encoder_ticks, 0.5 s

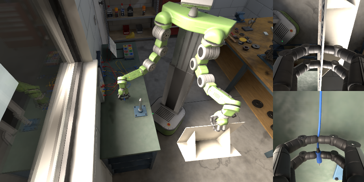R joints 13 -5 38 61 142 115 -15, 488 -287 55, 1 0 -100, -82 58 -1, 0, tips 19 -7 130, 18 6 129, -18 10 129, -18 -11 129. L joints 46 -19 91 44 114 154 -66, 365 492 280, 0 1 -100, 70 72 1, 0, tips 18 13 129, 18 -2 128, -18 -2 129, -18 13 129. Torso joints 803. Base. Camera 1071 376 1250, -48 -41 -78, -64 77 -1
2191,1992,2478,2748,3664,3355,1872,0,19,-7,130,18,6,129,-18,10,129,-18,-11,129,2572,1830,3085,2546,3350,3804,1298,0,18,13,129,18,-2,128,-18,-2,129,-18,13,129,803,0,0,2048

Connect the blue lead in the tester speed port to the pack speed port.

2209,1932,2700,2765,3471,3663,1724,0,18,13,113,18,-24,103,-18,-19,106,-18,19,105,2572,1828,3086,2549,3351,3804,1299,0,18,2,122,18,14,115,-18,14,116,-18,-5,116,803,0,0,2048
